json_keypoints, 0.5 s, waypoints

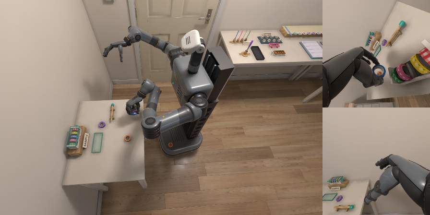R 495 -325 287, 48 64 -61, 87 -45 21, 96, tips 17 -13 122, 29 106 123, 6 107 125, -18 107 121. L 448 31 96, 14 51 -85, -98 -3 -17, 24, tips 16 -18 124, 26 -71 125, 6 -45 64, -14 -43 57. Base. Camera 439 606 1105, -16 -48 -86, -96 27 3
{"right": {"points": [437.9, -401.5, 359.6, 444.8, -299.1, 274.5, 545.4, -351.4, 298.9], "thumb": [16.8, -12.7, 121.9], "index": [29.1, 105.9, 123.5], "middle": [5.6, 107.0, 124.6], "ring": [-18.0, 106.8, 121.1]}, "left": {"points": [431.5, -30.0, 198.3, 426.3, 30.6, 92.5, 469.2, 31.7, 100.1], "thumb": [16.4, -17.9, 123.5], "index": [25.7, -71.4, 124.9], "middle": [5.6, -44.6, 63.5], "ring": [-13.6, -42.8, 56.6]}, "base": [0.0, 0.0, 0.000]}

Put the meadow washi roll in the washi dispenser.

{"right": {"points": [437.5, -401.8, 359.9, 444.4, -299.4, 274.9, 545.0, -351.6, 299.3]}, "left": {"points": [402.1, -129.9, 139.6, 408.9, -36.9, 62.6, 437.0, -39.7, 67.0], "thumb": [19.1, -33.4, 121.2], "index": [24.8, -56.1, 120.9], "middle": [5.6, -44.7, 63.5], "ring": [-13.5, -42.9, 56.6]}, "base": [-0.1, 0.0, 0.000]}
